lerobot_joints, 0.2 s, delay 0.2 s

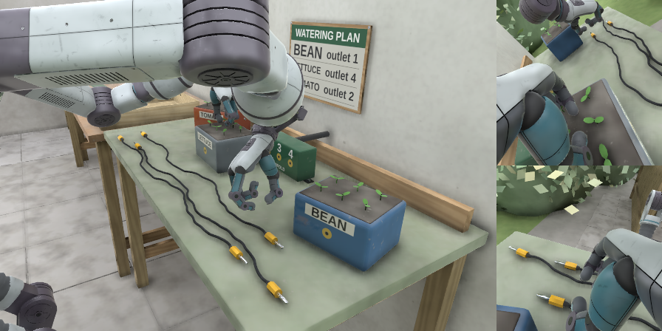R joints 128 42 -123 96 -71 105 56, 616 -341 889, 2 -43 -90, -100 -5 0, 16, tips 24 33 133, 26 84 135, 8 54 93. L joints 78 29 -35 92 81 -92 -44, 747 92 949, 0 -3 -100, -5 100 -3, 16, tips 24 -32 133, 26 -84 135, 8 -54 93. Torso joints 426. Base. Camera 226 -945 1306, 47 79 -40, 86 -51 0
{"right_j1.pos": 128.3, "right_j2.pos": 41.9, "right_j3.pos": -122.6, "right_j4.pos": 96.4, "right_j5.pos": -71.5, "right_j6.pos": 105.4, "right_j7.pos": 55.8, "right_grip.pos": 13, "right_thumb_x.pos": 24.0, "right_thumb_y.pos": 32.9, "right_thumb_z.pos": 133.0, "right_index_x.pos": 25.7, "right_index_y.pos": 83.8, "right_index_z.pos": 135.4, "right_middle_x.pos": 8.4, "right_middle_y.pos": 54.2, "right_middle_z.pos": 93.2, "left_j1.pos": 78.5, "left_j2.pos": 29.1, "left_j3.pos": -34.7, "left_j4.pos": 92.1, "left_j5.pos": 81.5, "left_j6.pos": -91.5, "left_j7.pos": -43.5, "left_grip.pos": 14, "left_thumb_x.pos": 24.0, "left_thumb_y.pos": -32.5, "left_thumb_z.pos": 133.0, "left_index_x.pos": 25.6, "left_index_y.pos": -83.6, "left_index_z.pos": 135.1, "left_middle_x.pos": 8.3, "left_middle_y.pos": -54.3, "left_middle_z.pos": 93.2, "t1.pos": 426.2, "forward.pos": 0.0, "left.pos": 0.0, "turn_left.pos": 0.0}

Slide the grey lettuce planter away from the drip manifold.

{"right_j1.pos": 128.2, "right_j2.pos": 41.8, "right_j3.pos": -122.6, "right_j4.pos": 96.3, "right_j5.pos": -71.5, "right_j6.pos": 105.4, "right_j7.pos": 55.7, "right_grip.pos": 13, "right_thumb_x.pos": 24.0, "right_thumb_y.pos": 32.9, "right_thumb_z.pos": 133.0, "right_index_x.pos": 25.6, "right_index_y.pos": 83.4, "right_index_z.pos": 134.8, "right_middle_x.pos": 8.4, "right_middle_y.pos": 54.2, "right_middle_z.pos": 93.3, "left_j1.pos": 76.9, "left_j2.pos": 29.1, "left_j3.pos": -35.1, "left_j4.pos": 91.7, "left_j5.pos": 80.4, "left_j6.pos": -90.0, "left_j7.pos": -45.0, "left_grip.pos": 13, "left_thumb_x.pos": 24.1, "left_thumb_y.pos": -32.4, "left_thumb_z.pos": 133.0, "left_index_x.pos": 25.6, "left_index_y.pos": -83.7, "left_index_z.pos": 134.9, "left_middle_x.pos": 8.2, "left_middle_y.pos": -54.3, "left_middle_z.pos": 93.4, "t1.pos": 426.2, "forward.pos": 0.0, "left.pos": 0.0, "turn_left.pos": 0.0}
